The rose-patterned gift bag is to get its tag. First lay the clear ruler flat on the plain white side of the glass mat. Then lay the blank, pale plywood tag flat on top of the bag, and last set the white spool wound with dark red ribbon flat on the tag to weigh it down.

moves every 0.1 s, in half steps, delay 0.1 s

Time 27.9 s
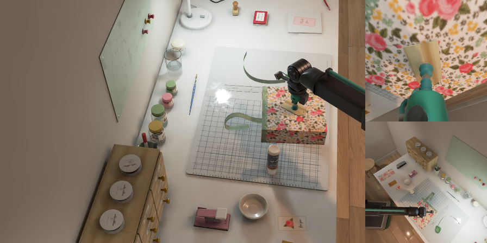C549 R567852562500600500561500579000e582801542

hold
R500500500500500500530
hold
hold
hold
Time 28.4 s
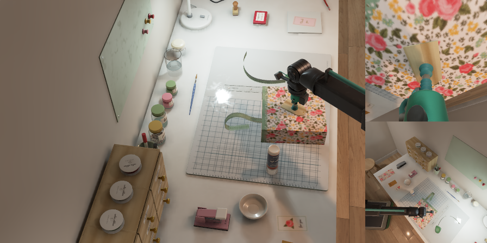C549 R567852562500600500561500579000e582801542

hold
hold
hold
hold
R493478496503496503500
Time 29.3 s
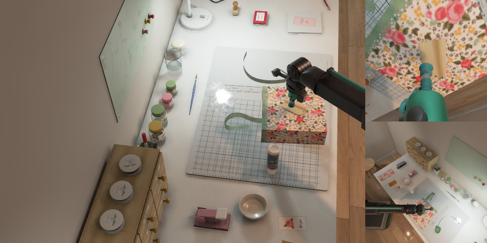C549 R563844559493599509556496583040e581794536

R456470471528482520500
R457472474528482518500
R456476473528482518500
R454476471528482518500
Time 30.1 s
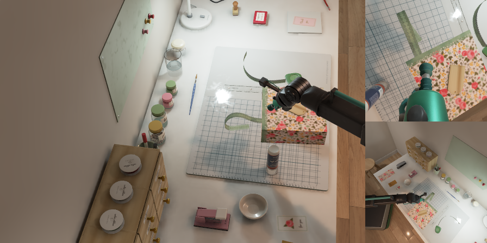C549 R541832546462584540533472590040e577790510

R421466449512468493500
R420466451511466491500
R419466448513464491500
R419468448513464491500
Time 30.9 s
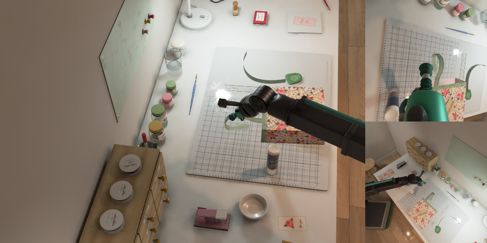C549 R506817524453581535482453586040e550778494

R422472451515466492500
R421470449515466492500
R420470451514466494500
R417470448514466494500
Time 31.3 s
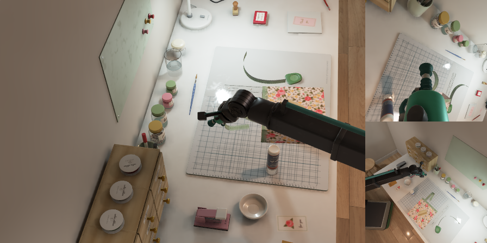C549 R488811514450581531458446573040e535773486

R415472447514466494500
R415472447514466494500
R412470444514466494500
R412472444514468494500
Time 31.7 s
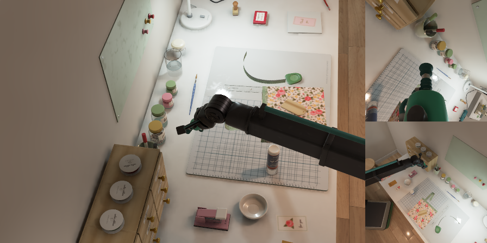C549 R469804502447580527438442553040e519767479

R412474444516470496500
R408474443514472495500
R410476444513472497500
R410482444511474497500
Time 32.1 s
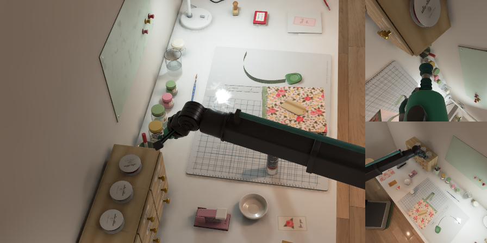C549 R449799490445580523426440531040e501762470

R414492445509476498500
R433506459507482498500
R454518471505488497500
R479514486
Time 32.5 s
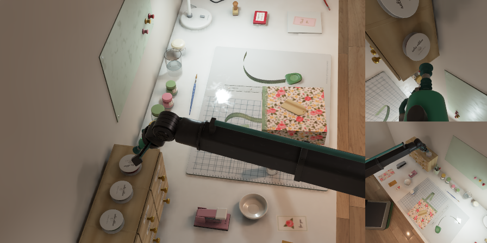C549 R432798480443580520421440515040e485761462

hold
hold
hold
R495506503496500491500
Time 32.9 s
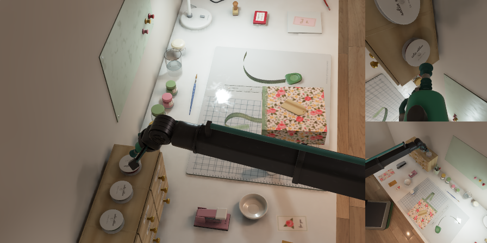C549 R431800479443580520421440513040e482762461

R491514504495500482500
R486520505491500473500
R487522503489500466500
R487520503487500463500
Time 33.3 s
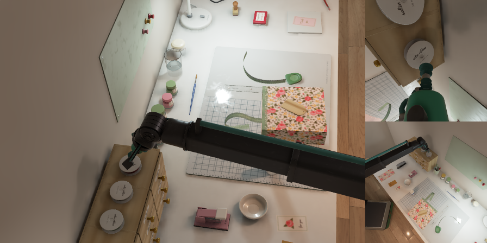C549 R429803479456589515413454516040e475762463

R491518502489500464500
R493520502489500464500
R494522500487500465500
R496524501488500468500
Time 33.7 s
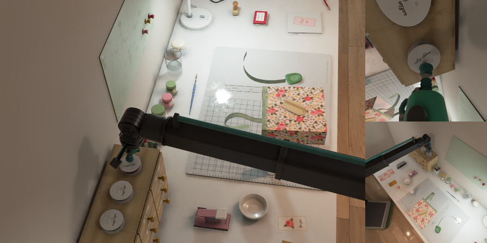C549 R427807480482598506404481519040e461761468

R498524501492500471500
R500522500493500479500
R500520500496500491500
R502512501
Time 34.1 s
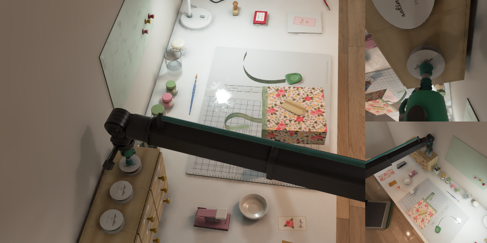C549 R426812480500600500402500520040e450765471

R500504500
R500502500500500500460
hold
hold
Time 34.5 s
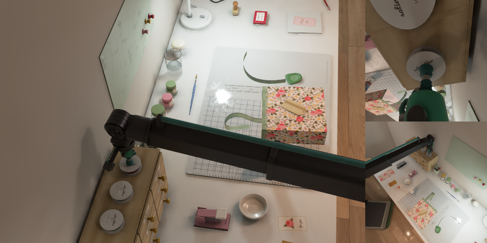C549 R426813480500600500402500520040e450766472

hold
hold
hold
hold
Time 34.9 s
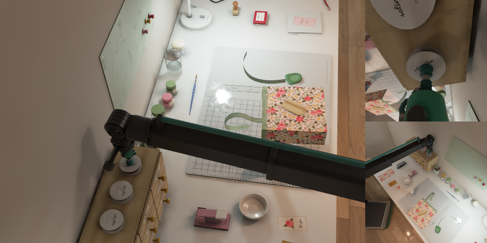C549 R426813480500600500402500520000e450766472

hold
R500482500502500507500
R502464499505500514500
R509458496508500523500
R516462496510500532500
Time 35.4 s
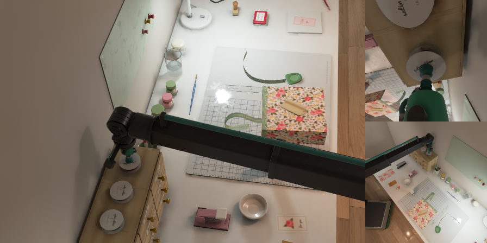C549 R427809480493600502402493520000e452763471

R522470494511500536500
R527478493513500537500
R530486490513500537500
R532490488511500536500
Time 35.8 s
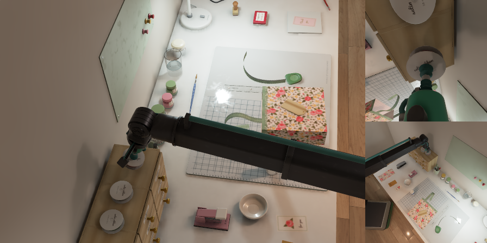C549 R432803478467594511408466518000e468759465

R532492490509500527500
R527492493507500521500
R516496494
R505498497501500502500
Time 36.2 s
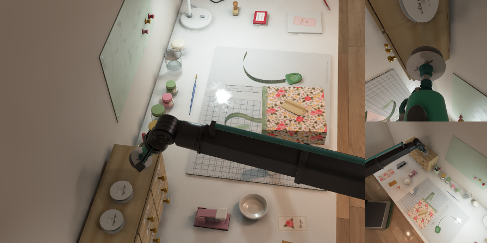C549 R438801476450585517416448515000e485761460

hold
hold
R514496510504502509500
R531494521506502516500
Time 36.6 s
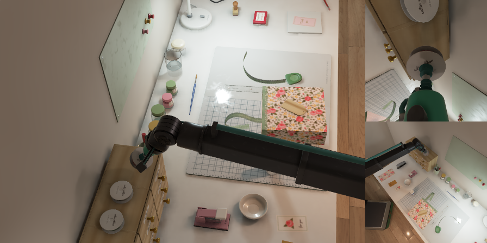C549 R438801476449584518417447515000e486761459

R558500539503506513500
R580510555501508504500
R589516562500510500500
R591520562500512500500
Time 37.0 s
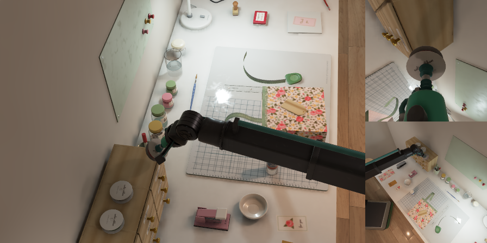C549 R452802485444580522422441517000e500764464

R589522562501512498500
R593524563501510498500
R591524562501510498500
R589524562499512498500
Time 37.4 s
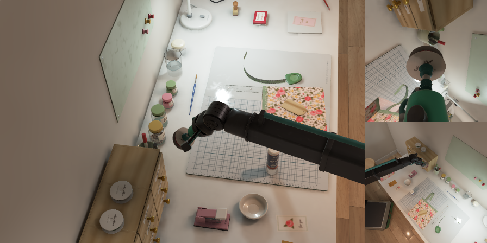C549 R472807499447580526423441524000e518768473

R589524562499512498500
R589524560501512498500
R589526560500512500500
R591528562500514500500
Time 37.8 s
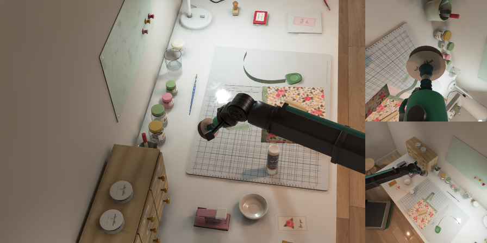C549 R492812512450581531425442531000e535772482

R589526562501514498500
R591526562501514498500
R587526559498512499500
R587528559498514499500
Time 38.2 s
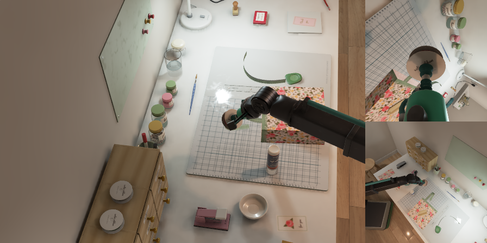C549 R512818525454581535428442538000e552777492

R589530562501514498500
R589530562501514498500
R587530559500514500500
R587532559499514498500
